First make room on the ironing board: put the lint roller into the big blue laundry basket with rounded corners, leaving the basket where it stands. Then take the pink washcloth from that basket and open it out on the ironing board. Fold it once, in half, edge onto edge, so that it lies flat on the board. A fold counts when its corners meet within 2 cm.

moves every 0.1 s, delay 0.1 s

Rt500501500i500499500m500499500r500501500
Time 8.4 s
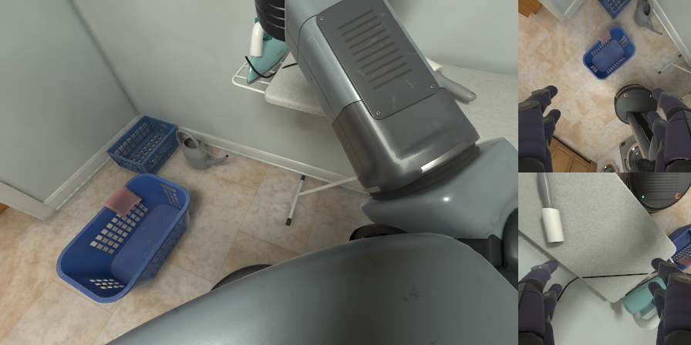C556 R570538407500600500408500460151t522413676i522587676m478587676r478413676e509519330 L345512300500600501592500540152t522588676i522412676m478412676r478588676e375495210

R504502499t500509500i500491500m500491500r500509500e501496499
R511504498t500512500i500488500m500488500r500512500e502491497
R520508497t500511500i500489500m500489500r500511500e506485496
R528513496t500507499i500490499m500490499r500510499e510482495
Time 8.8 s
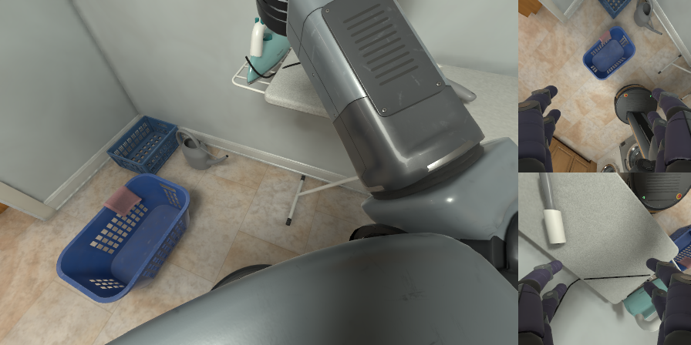C556 R574541407500600500408500460132t522425676i522575676m478575676r478425676e510515329 L345512300500600501592500540152t522588676i522412676m478412676r478588676e375495210

R536517495t500505500i500489500m500489500r500511500e514481496
R541519495t500505500i500489500m500489500r500511500e517489502
R543520494t500507500i500488500m500488500r500512500e518498508
R544521494t500508500i500489500m500489500r500511500
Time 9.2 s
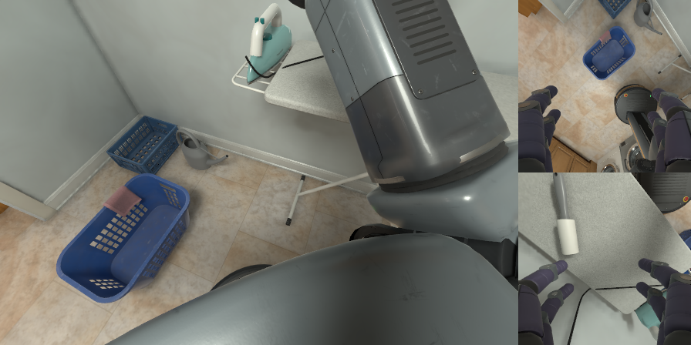C556 R592549404500600500408499460111t522432676i522562676m478562676r478438676e518510330 L345512300500600501592500540152t522588676i522412676m478412676r478588676e375495210

R544520494t500508500i500490500m500490500r500510500
R544520493t500508500i500495500m500495500r500505500
R541519494t500509500i500497500m500497500r500503500
R535517495t500498500
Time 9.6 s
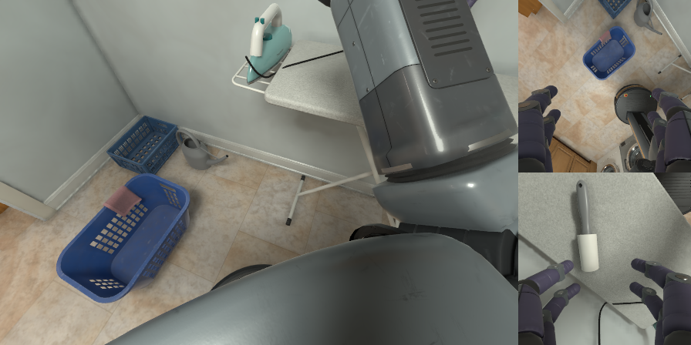C556 R611558401499600500408499460091t522443676i522553676m478553676r478447676e528511335 L345512300500600501592500540152t522588676i522412676m478412676r478588676e375495210

R526512496t500507500i500483498m500483498r500517498
R518508497t500502500i500499500m500499500r500501500
R510504499t500505500
hold
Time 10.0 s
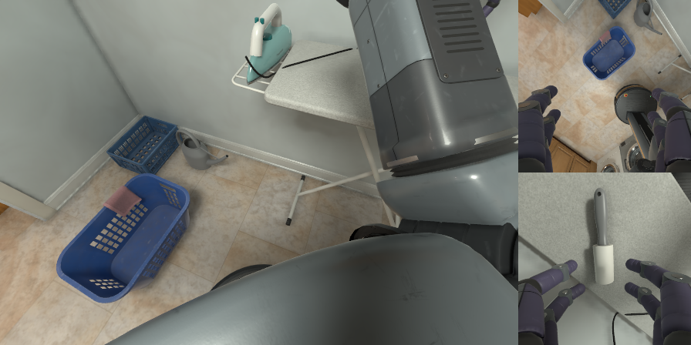C556 R620562400500600500408500460083t522446676i522549676m478549676r478451676e534513337 L345512300500600501592500540152t522588676i522412676m478412676r478588676e375495210

R500500500
Rt500501500
Ri500499500m500499500r500501500
R500503500500499500500t500505500i500495500m500495500r500505500
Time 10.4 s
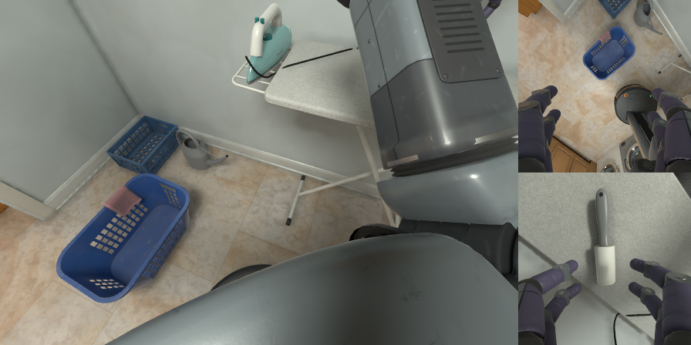C556 R620562400500600500408500460084t522448676i522551676m478551676r478449676e534513337 L345512300500600501592500540152t522588676i522412676m478412676r478588676e375495210

R500510500
R499518501500499500500t500505500
R499523501500499500500t500505499i500493499m500493499r500507499
R500526500500499500500t500501500i500498500m500498500r500502500
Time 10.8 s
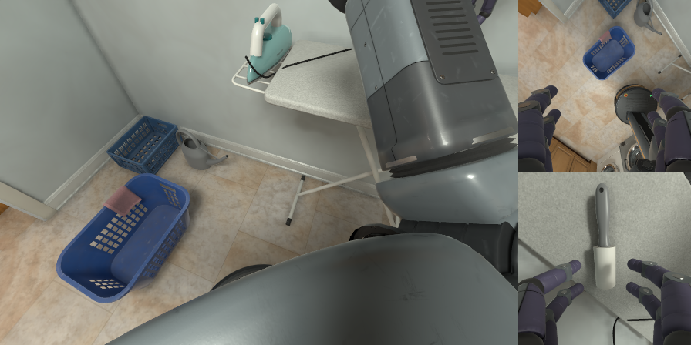C556 R620569400500600500409500459073t522454676i522546676m478546676r478454676e532515338 L345512300500600501592500540152t522588676i522412676m478412676r478588676e375495210

R500527500500499500500i500501500m500501500r500499500
R501524500500499500500
R500521501
R500517500
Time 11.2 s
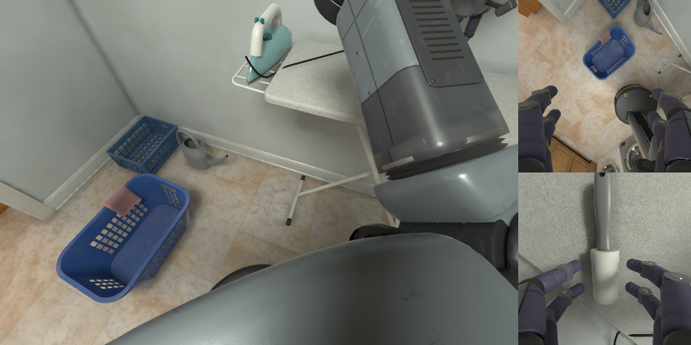C556 R620580401500600500410500457074t522453676i522546676m478546676r478454676e531519339 L345512300500600501592500540152t522588676i522412676m478412676r478588676e375495210

R500514499
R500509500
hold
R500500500
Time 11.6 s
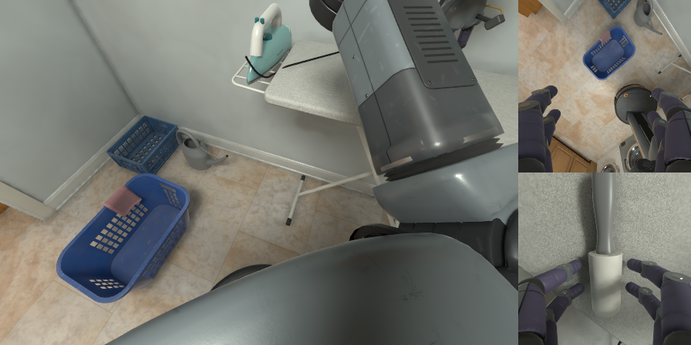C556 R620585401500600500410500457074t522453676i522546676m478546676r478454676e530521340 L345512300500600501592500540152t522588676i522412676m478412676r478588676e375495210

Rt500505500i500495500m500495500r500505500
hold
Rt500505500i500495500m500495500r500505500
Rt500501500i500499500m500499500r500501500
Rt500506499i500493499m500493499r500507499
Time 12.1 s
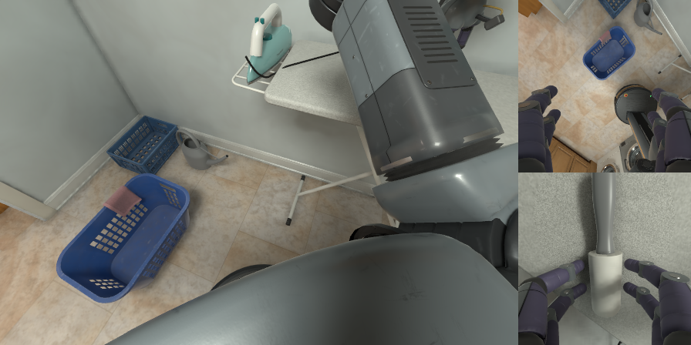C556 R620585401500600500409500457064t522458676i522542676m478542676r478458676e530521340 L345512300500600501592500540152t522588676i522412676m478412676r478588676e375495210

Rt500503500i500497500m500497500r500503500
Rt500506499i500491499m500491499r500509499
Rt500499500i500501500m500501500r500499500
Rt500504500i500497500m500497500r500503500
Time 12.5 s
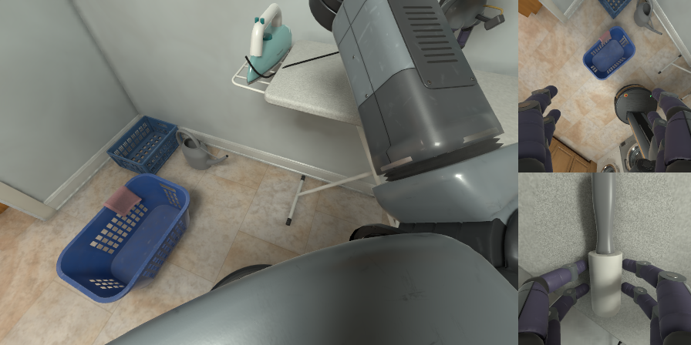C556 R620585401500600500409500457053t522463675i522535675m478535675r478465675e530521340 L345512300500600501592500540152t522588676i522412676m478412676r478588676e375495210

Rt500504501i500496501m500496501r500504501
Ri500496501m500496501r500504501
Rt500505500i500500501m500496500r500500501
Rt500505498i500494498m500494498r500506498
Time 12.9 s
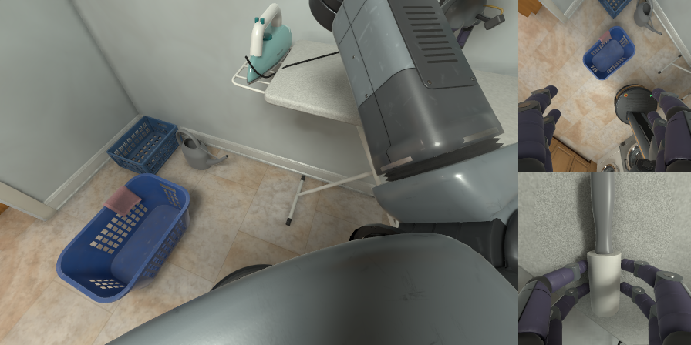C556 R620584401500600500409500457049t522466677i522535677m478534676r478466676e530521340 L345512300500600501592500540152t522588676i522412676m478412676r478588676e375495210

Rt500510497i500484496m500485496r500516496
Rt500515495i500476492m500477493r500524492
Rt500516495m500477493
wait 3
Re497508502
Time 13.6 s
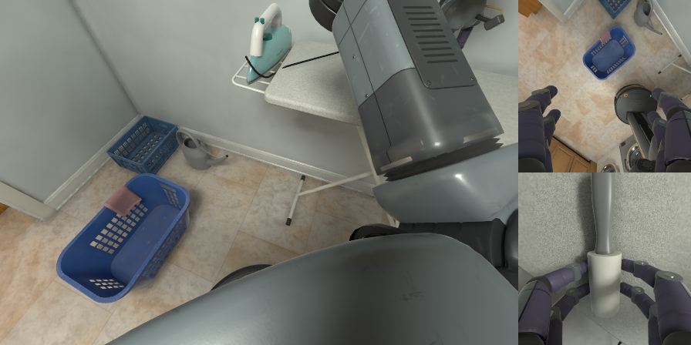C556 R620585401500600500409500457046t522468675i522533675m478532675r478468675e530521340 L345512300500600501592500540152t522588676i522412676m478412676r478588676e375495210

Re497518506
Re496525507
Re497524506
Re499525506
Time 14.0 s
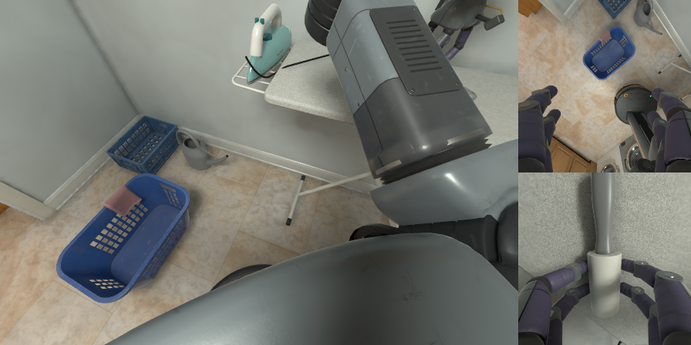C556 R620585401500600500410500457046t522468675i522533675m478532675r478468675e529530342 L345512300500600501592500540152t522588676i522412676m478412676r478588676e375495210

Re501526506
Re502524505
Re502524504 Lt500498500i500502500m500502500r500498500
R500494500 L503502500500501500500t500490500i500510500m500510500r500490500
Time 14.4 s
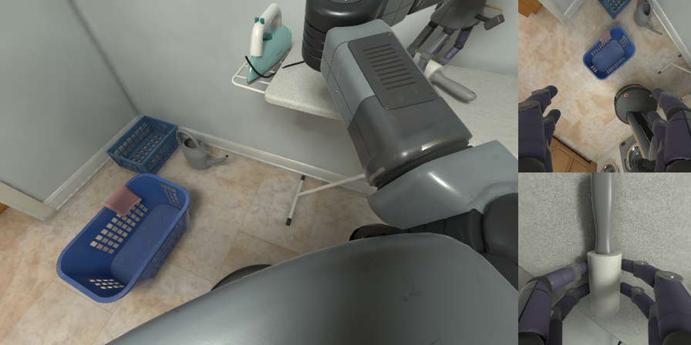C556 R620585401500600500409500457046t522468675i522533675m478532675r478468675e530541345 L345512300500600501592500540152t522587676i522413676m478413676r478587676e375495210

R500486499e501487498 L506505500500502500500t500488500i500512500m500512500r500488500
R499474499501500499500e497469494 L511509501500503500500t500490500i500511500m500511500r500489500e494509497
R497462499503499497500e494471493 L514513502500504500500t500493500i500511500m500511500r500489500e490513497
R494454499505499494500 L518518502499505500500t500495500i500511500m500511500r500489500e488516497
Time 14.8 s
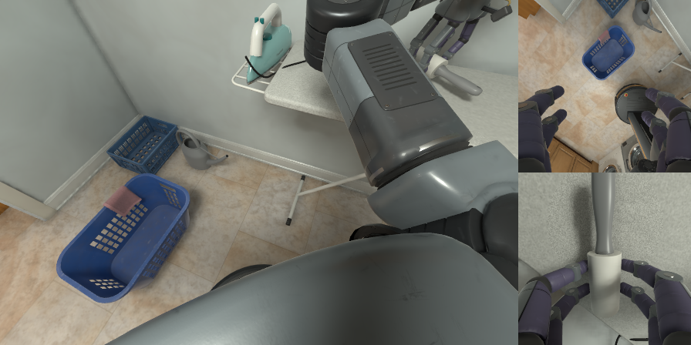C556 R619574401502600502410503457046t522468675i522533675m478532675r478468675e528532343 L350516301499600500594501535127t522573676i522428676m478428676r478572676e372498209

R491452498508498490500 L523521503499506499500t500495500i500511500m500511500r500489500e487519497
R489454497510497488500 L526523504500507499500t500494500i500511500m500511500r500489500e487520498
R488458497511498487500 L527523504500507499500t500492500i500511500m500511500r500489500e487521500
R487461497511498486500 L528523504499507500500t500492500i500511500m500511500r500489500e488520502
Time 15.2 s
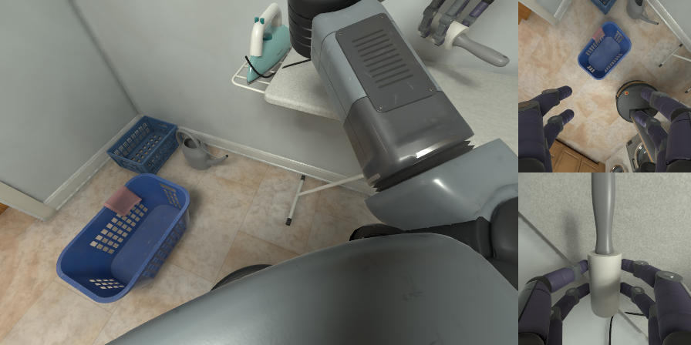C556 R616556400516598515413521456045t522468675i522533675m478532675r478468675e516529338 L360524302499600500596501527108t522567676i522440676m478440676r478560676e367507208

R486462497511497486500e468510487 L529524505499507500500t500491500i500512500m500512500r500488500e490517502
R483464497512497486500e468514486 L529525505500508499500t500491500i500512500m500512500r500488500e491516502
R479467497512498487500e468519485 L528524504500508499500t500491500i500512500m500512500r500488500
R472468497511498487500e473534489 L528524504499507499500t500491500i500510500m500510500r500490500
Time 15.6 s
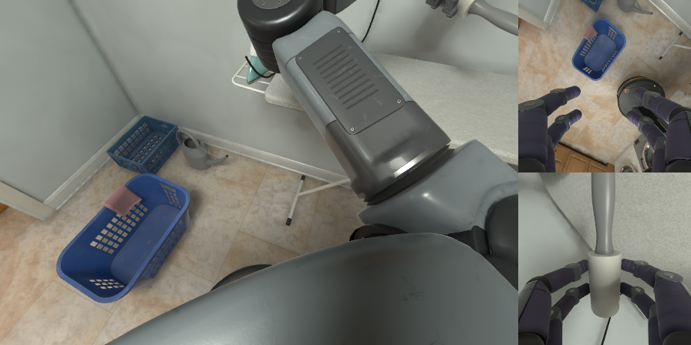C556 R608537399537586536423550460045t522468675i522533675m478532675r478468675e501535331 L374537304499600499599501514079t522554676i522456676m478456676r478544676e363514209

R467471497511498486500e478549492 L528524504499507499500t500490500i500505500m500505500r500495500
R460476498511497486500e483557492 L528524505500508499500t500488500i500504500m500504500r500496500e498503501
R454480498511497487500e490561491 L528524505500508499500t500499499i500503499m500503499r500497499e498504503
R451484497510498489500e497560491 L528524504500507499500t500490498i500518496m500518496r500482496
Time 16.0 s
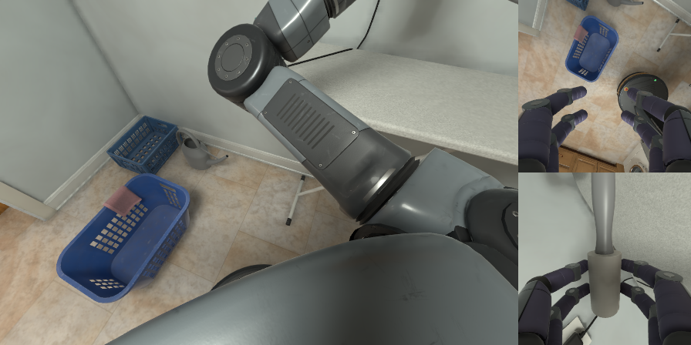C556 R594526399551571549436569467045t522468675i522533675m478532675r478468675e493559327 L385546306499600498600501504062t522542676i522462676m478462676r478538676e362515210

R449488498509498490500e505558492 L529524504500507499500t500495500i500501500m500501500r500499500
R449491499508498490500e513554494 L529524504500508499500t500490499i500510498m500510498r500490498
R449493499507498491500e522551497 L529524504499508500500t500500501i500492502m500492502r500508502
R449493498507499491500e524543498 L528524504499507500500
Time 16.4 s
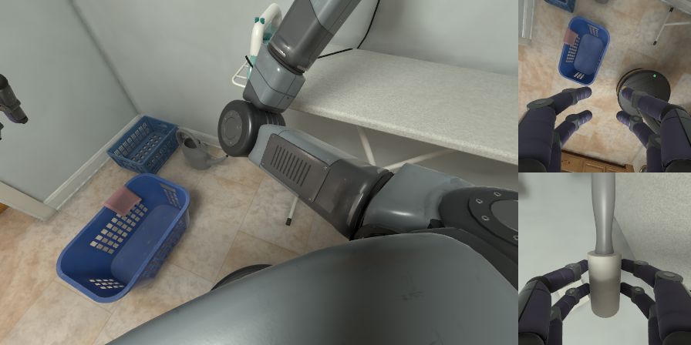C556 R571520398559553560450583476045t522468675i522533675m478532675r478468675e498584324 L398557308499600497600501492045t522535675i522471674m478471674r478529674e362515214

R449493499508499491500e512532492 L528524504500507499500
R449492499508498491500e513526494 L527523504500507499500
R448491498508498491500e515521497 L525522504500507499500
R454494498507498492500e508516494 L523519504500506499500
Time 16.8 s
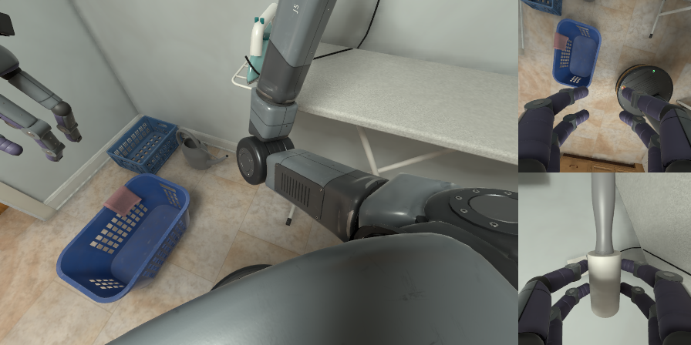C556 R548515397565536568463592486045t522468675i522533675m478532675r478468675e505597321 L411568310499600496598501481055t522537676i522464676m478464676r478536676e363514219

R459495499506499492500e502511493 L519515503500505500500
R468494499505499494500 L513511501500504500500
R479496499503499496500 L508507501
R490498500 L505504500500501499500
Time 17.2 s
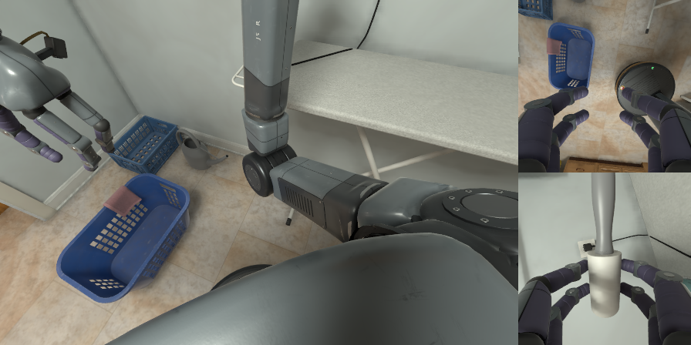C556 R530512397566522572474596494045t522468675i522533675m478532675r478468675e505600318 L418575311498600496597500474055t522537676i522463676m478463676r478537676e364513223

R497499500
hold
hold
R502500497502501497500
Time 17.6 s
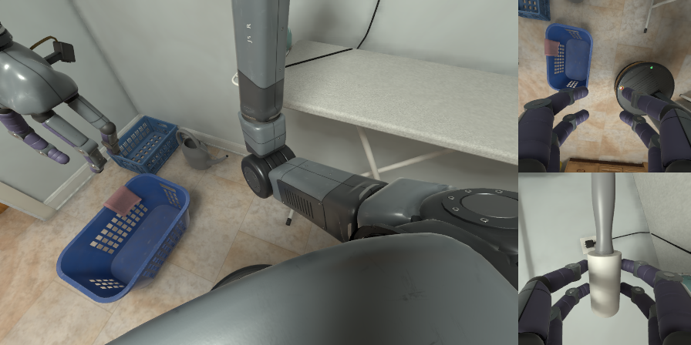C556 R529512397566522572474597494045t522468675i522533675m478532675r478468675e504600318 L419575311499600496596500473055t522537676i522463676m478463676r478537676e364513223

R504500494503503495500
R506500491503505492500
R507499487505506489500
R508500484506508486500
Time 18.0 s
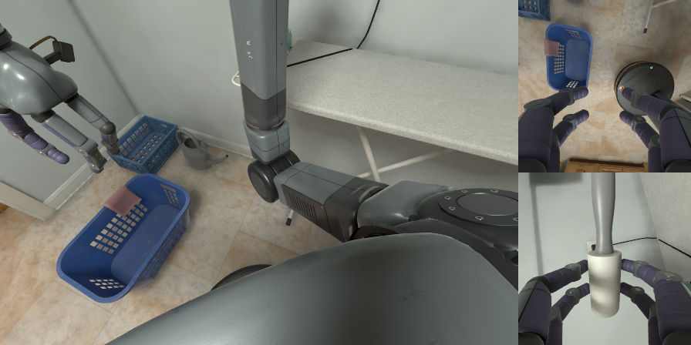C556 R532512393573509568487599502045t522468675i522533675m478532675r478468675e510606317 L419575311499600496596500473055t522537676i522463676m478463676r478537676e364513223

R510500482506509485500e532523497
R511500483506509485500e535521497
R511500483506509485500e536520496
R509501483507509485500
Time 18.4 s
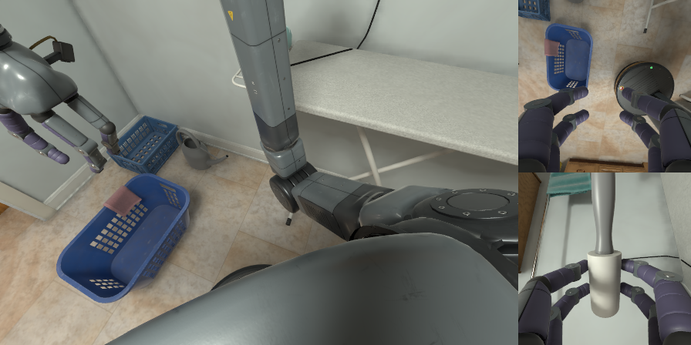C556 R537511383581481556514598512045t522468675i522533675m478532675r478468675e525616315 L419575311499600496596500473055t522537676i522463676m478463676r478537676e364513223

R507502483507508485500
R505503483506508484500
R502505483505507484500
R499507484505507484500
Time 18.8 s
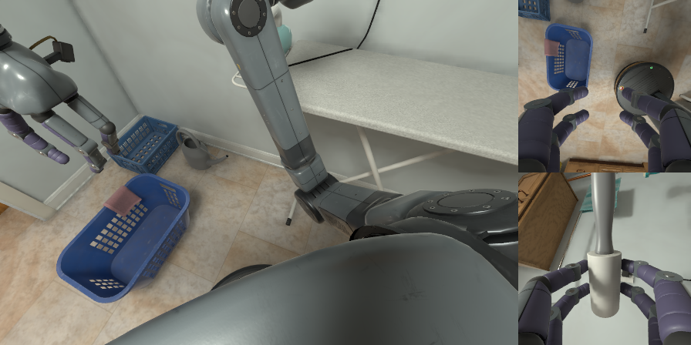C556 R538512376579460546536592518045t522468675i522533675m478532675r478468675e542624310 L419575311499600496596500473055t522537676i522463676m478463676r478537676e364513223

R495509485506506483500
R492511485505505483500e544507487
R489513485504505483500
R485515486504504483500
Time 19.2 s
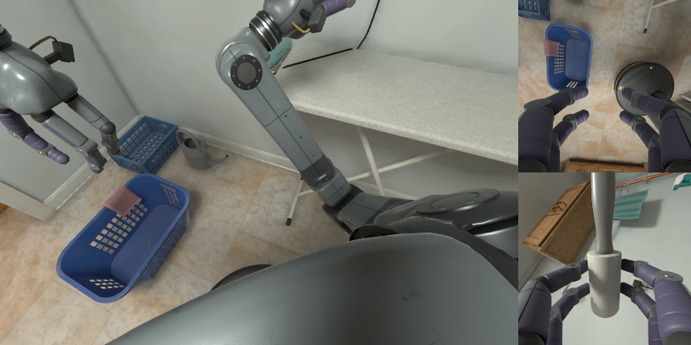C556 R534516369569437536560577520045t522468675i522533675m478532675r478468675e561627304 L419575311499600496596500473055t522537676i522463676m478463676r478537676e364513223

R481516486504503482500 L500500500
R478517487503503482500
R476519488503502482500
R474521488502502482500e532493491
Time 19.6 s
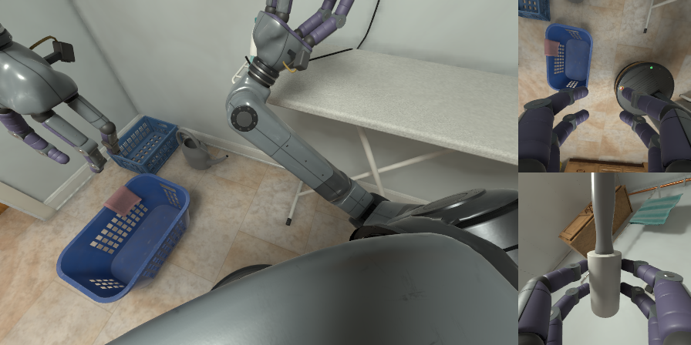C556 R524523363549418530580556521045t522468675i522533675m478532675r478468675e577627297 L419575311499600496596500473055t522537676i522463676m478463676r478537676e364513223

R473521488502502482500
R473520488502501482500
R473520488502501482500
R473521488502502481500
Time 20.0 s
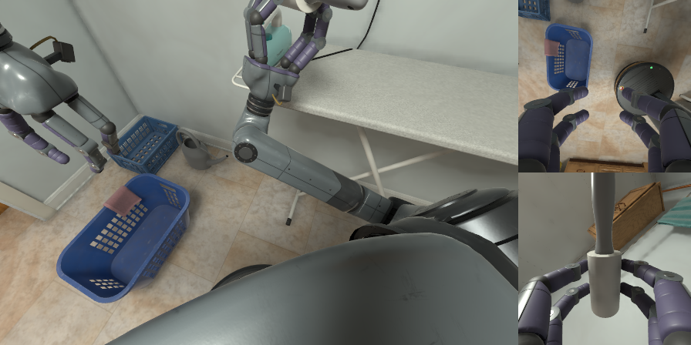C556 R511533357525407528593531521045t522468675i522533675m478532675r478468675e589623294 L419575311499600496596500473055t522537676i522463676m478463676r478537676e364513223

R474521489502502481500
R474522491502501482500
R473523492502501482500e519487501
R473524492502502481500
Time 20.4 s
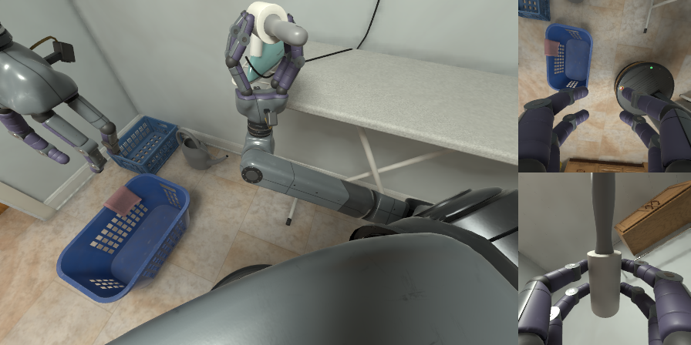C556 R496544352494403525598499519045t522468675i522533675m478532675r478468675e598618293 L419575311499600496596500473055t522537676i522463676m478463676r478537676e364513223

R473525493502502481500
R474526494502501482500
R474527495502501482500
R473529496502501481500
